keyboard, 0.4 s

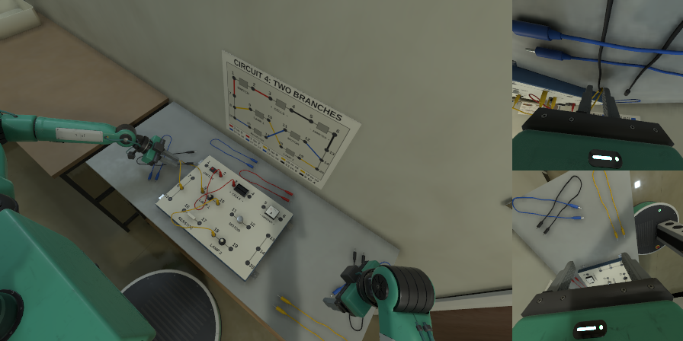R 249 644 77, -11 99 13, -73 0 -68, 90. L -289 867 577, 71 70 -6, 9 -1 100, 20. Base. Camera 898, 5 84 53, 100 -6 0

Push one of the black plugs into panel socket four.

L> d3 f11
